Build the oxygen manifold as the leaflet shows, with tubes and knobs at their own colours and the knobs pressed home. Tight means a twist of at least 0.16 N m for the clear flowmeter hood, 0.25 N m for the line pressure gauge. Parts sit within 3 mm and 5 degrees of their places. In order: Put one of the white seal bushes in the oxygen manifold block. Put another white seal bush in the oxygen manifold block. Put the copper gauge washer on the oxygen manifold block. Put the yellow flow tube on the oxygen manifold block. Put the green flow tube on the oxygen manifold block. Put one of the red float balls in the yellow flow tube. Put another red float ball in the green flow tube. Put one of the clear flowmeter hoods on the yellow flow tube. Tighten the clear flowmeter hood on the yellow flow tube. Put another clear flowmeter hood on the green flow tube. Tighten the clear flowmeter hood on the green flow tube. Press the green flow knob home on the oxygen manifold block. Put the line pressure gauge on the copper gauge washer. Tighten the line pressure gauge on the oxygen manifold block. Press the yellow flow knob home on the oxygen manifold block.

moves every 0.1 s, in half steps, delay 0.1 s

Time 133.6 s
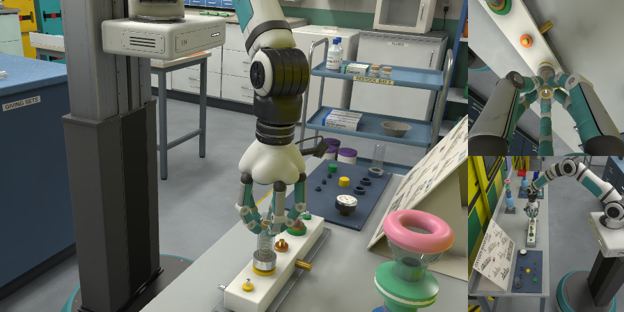C522 R518596414500600500450500414024t500480646i519493647m512515646r488516647l481494647e485467485

R499498504498604499500
R500498503500606500500
R500498503500606500500
R500498503500604500500
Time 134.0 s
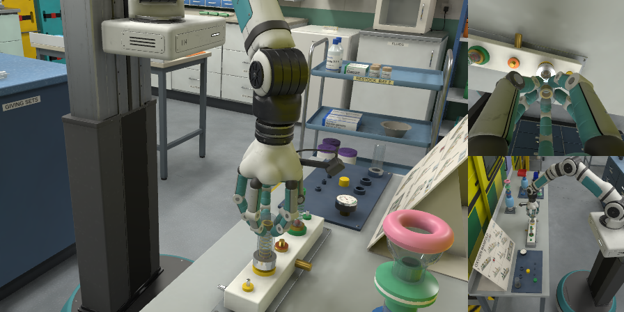C522 R518596414500600500401500484024t500480646i519493647m512515646r488516647l481494647e485467485

R500498503500604500500t500513493i481503490m490489492r508485491l518504490
R500498503500604500500t500506497i491502496m496495497r503493497l509502496
R500498503500602500500t500499500i499500500m501500500r500500501l500501500
R500498503500576500500i500499500r499500500l499500500
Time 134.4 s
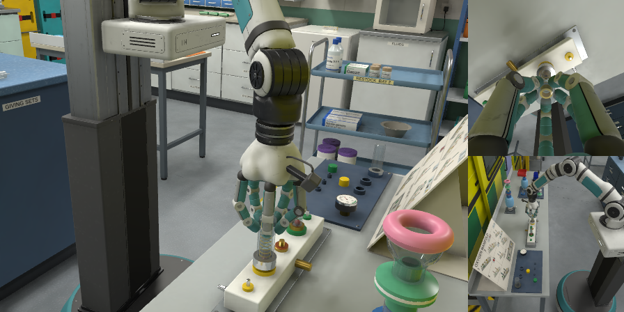C522 R518596415500600500413500549024t500480647i519494647m512516646r488516647l481494647e485467485

R499498502500536500500t500499500i500499500m500501500r499500500
Ri500500499r499500499l499499499
Rt500498499i501500499m500502499r499501499l498499499
Rt500495499i506499499m502505499r497504499l494497499
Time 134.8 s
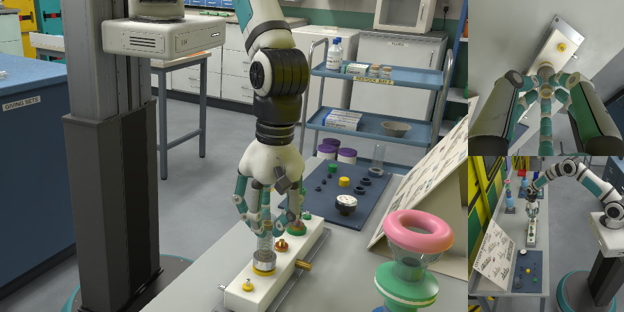C522 R518596415500600500435500576028t500478647i520492648m514517647r487518647l479494647e485467485

Rt500495500i507499499m502505499l495498500
R499496504500472500500t500498501i504499500m502503501
R500496503500430500500l499499500
R499498502498402499500
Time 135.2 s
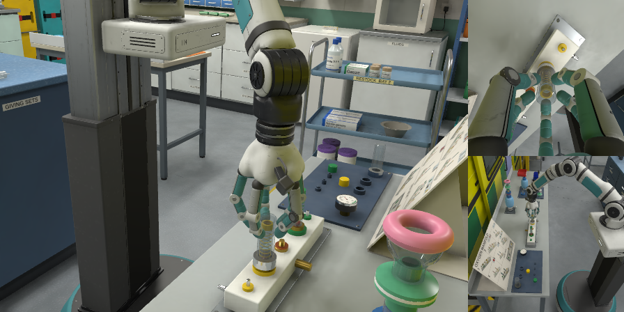C522 R518596415500600501429500571037t500473647i526492646m516521646r485521646l475492646e485467485

R499498502498394499500
R498498503500392500500
R498498503500392500500
R499498502500392500500
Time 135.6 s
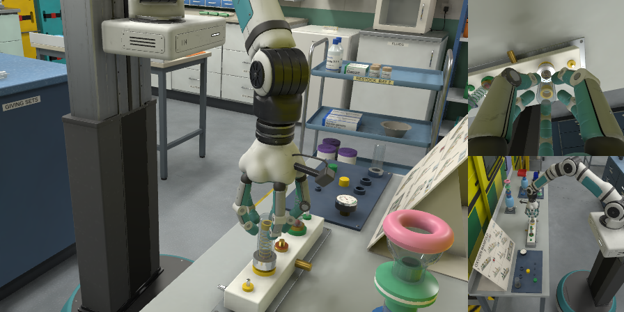C522 R518596415500600500400500502037t500474647i526491647m516521647r484522646l474491646e485467485

R499496502500392500500
R499498502500392500500
R499498502500394500500
R499498502500394500500
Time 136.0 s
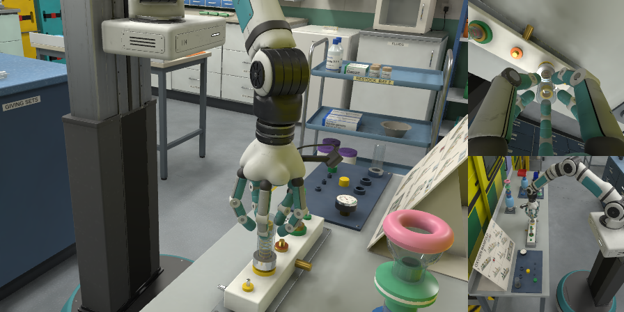C522 R518596415500600500429500429037t500474647i526491647m516521647r484522647l474491646e485467485

R500498503500392500500
R500498503500392500500
R498498503500392500500
R498496503500392500500
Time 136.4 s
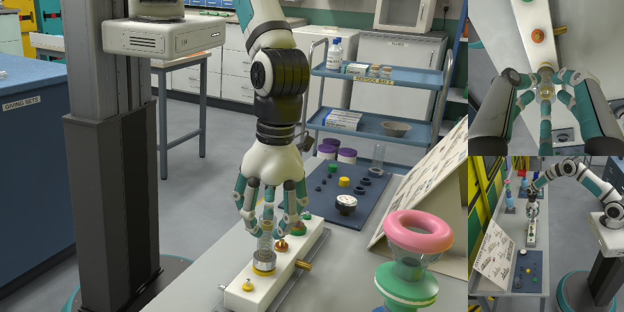C522 R518596415500600500501500400037t500474647i526491647m516521647r484522647l474491646e485467485

R499496502500394500500
R499498502500394500500
R499498502500392500500
R499498502500392500500
